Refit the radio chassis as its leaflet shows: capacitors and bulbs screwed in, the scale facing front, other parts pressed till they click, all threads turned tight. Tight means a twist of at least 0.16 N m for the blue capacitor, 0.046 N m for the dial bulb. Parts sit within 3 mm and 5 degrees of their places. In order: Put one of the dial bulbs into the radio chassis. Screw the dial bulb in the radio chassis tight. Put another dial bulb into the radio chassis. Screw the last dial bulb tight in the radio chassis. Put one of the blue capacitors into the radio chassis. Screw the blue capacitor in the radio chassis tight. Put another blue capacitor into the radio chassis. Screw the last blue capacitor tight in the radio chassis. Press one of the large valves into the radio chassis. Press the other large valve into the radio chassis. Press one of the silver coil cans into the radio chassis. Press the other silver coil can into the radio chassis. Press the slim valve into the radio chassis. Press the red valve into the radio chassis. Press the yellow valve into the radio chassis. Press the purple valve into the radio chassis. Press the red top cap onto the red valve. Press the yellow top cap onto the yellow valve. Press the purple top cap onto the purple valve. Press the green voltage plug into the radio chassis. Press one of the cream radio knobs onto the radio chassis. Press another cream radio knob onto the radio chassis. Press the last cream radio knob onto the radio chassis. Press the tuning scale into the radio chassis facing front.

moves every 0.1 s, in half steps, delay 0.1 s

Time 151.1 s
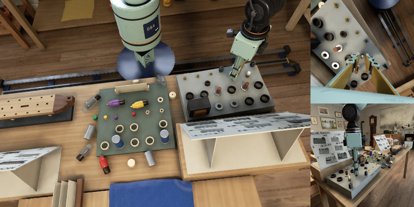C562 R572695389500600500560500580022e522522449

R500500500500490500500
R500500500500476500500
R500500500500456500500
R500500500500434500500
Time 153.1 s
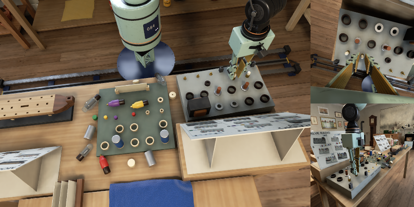C562 R572695389500600500405500468022e522522449

R500500500500422500500
R500500500500422500500
R500500500500420500500
R500500500500420500500
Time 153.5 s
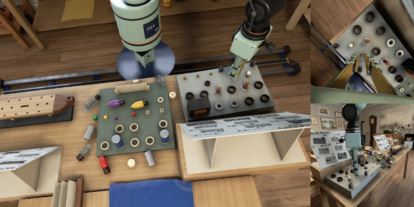C562 R572695389500600500434500425022e522522449

R500500500500422500500
R500500500500422500500
R500500500500422500500
R500500500500422500500
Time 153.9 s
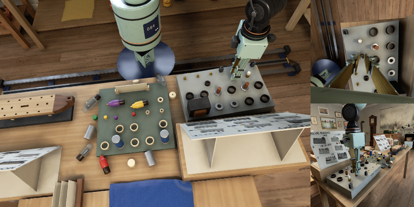C562 R572695389500600500497500400022e522522449

R500500500500422500500
R500500500500422500500
R500500498500420500500
R500500498500420500500
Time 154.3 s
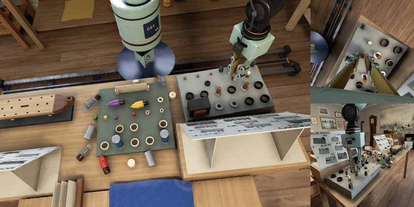C562 R572695389500600500554500416022e522522449

R500500500500422500500
R500498500500422500500
R500498500500422500500
R500500500500422500500
